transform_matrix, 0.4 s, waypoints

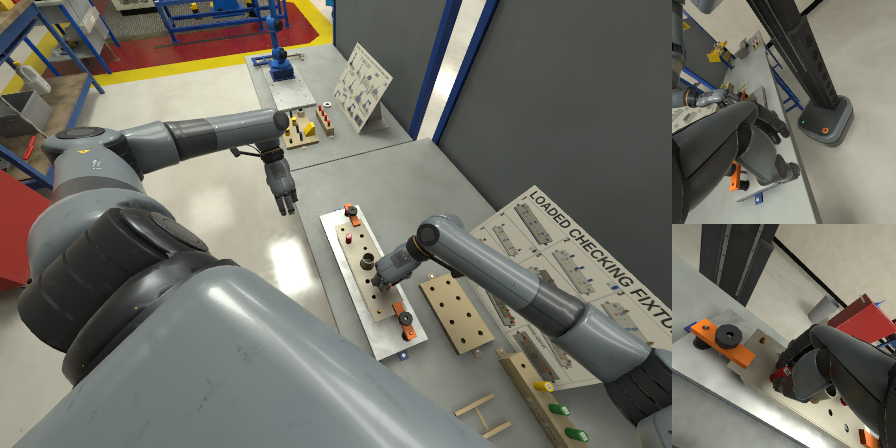R 377 44 88, 0 -1 -100, -81 59 0, 10, tips 17 33 123, 25 60 124, 6 59 124, -13 42 57. L 401 430 144, 0 1 -100, 50 87 1, 42, tips 17 -17 124, 26 -76 125, 6 -76 124, -13 -40 66. Base. Camera 109 39 729, 46 31 -83, 56 -83 0
right matrix: -0.587 -0.809 -0.004 0.377 -0.809 0.587 -0.006 0.044 0.008 0.000 -1.000 0.088; gripper: 0.010; thumb: 0.017 0.033 0.123; index: 0.025 0.060 0.124; middle: 0.006 0.059 0.124; ring: -0.013 0.042 0.057
left matrix: -0.866 0.499 0.003 0.401 0.499 0.866 0.005 0.430 0.000 0.006 -1.000 0.144; gripper: 0.042; thumb: 0.017 -0.017 0.124; index: 0.026 -0.076 0.125; middle: 0.006 -0.076 0.124; ring: -0.013 -0.040 0.066
base: 0.000 0.000 0.000

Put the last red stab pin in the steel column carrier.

right matrix: -0.587 -0.809 -0.004 0.377 -0.809 0.587 -0.005 0.046 0.007 0.000 -1.000 0.090; gripper: 0.011; thumb: 0.017 0.032 0.123; index: 0.025 0.061 0.124; middle: 0.006 0.060 0.124; ring: -0.013 0.041 0.057
left thumb: 0.018 -0.017 0.124; index: 0.026 -0.077 0.125
